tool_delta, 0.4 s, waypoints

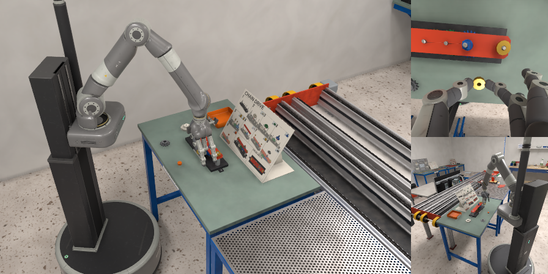R -29 1244 1550, -1 100 0, 49 0 -87, 22, tips 0 -25 175, 30 97 176, 0 21 178, -30 95 177. Base. Camera 1352, 0 60 80, 100 0 0

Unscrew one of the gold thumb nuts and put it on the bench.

R489529571500500502485t500513495i500500500m500480491r500500500 B500500500
